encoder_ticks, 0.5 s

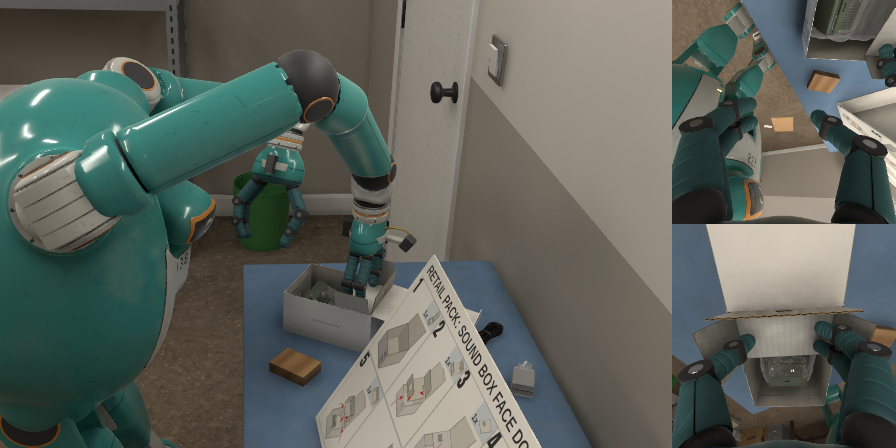R joints 130 16 -129 83 -41 44 -1, 453 45 86, 0 2 -100, -48 -88 -1, 65, tips 0 -41 145, 12 41 147, -12 41 147. L joints 66 51 -38 132 100 -91 -119, 279 63 190, -21 -39 -90, 87 -49 0, 59, tips 0 39 145, 12 -38 146, -12 -38 147. Torso joints 471. Base. Camera 261 -1153 834, 10 88 -46, 99 -9 4
3525,2226,578,2991,1587,2551,2034,65,0,-41,145,12,41,147,-12,41,147,2793,2630,1614,3550,3188,1013,691,59,0,39,145,12,-38,146,-12,-38,147,471,0,0,2048

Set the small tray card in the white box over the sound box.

3510,2216,572,2982,1583,2548,2035,75,0,-48,146,12,44,147,-12,44,147,2797,2631,1616,3547,3189,1011,689,60,0,39,145,12,-38,146,-12,-38,147,470,0,0,2048
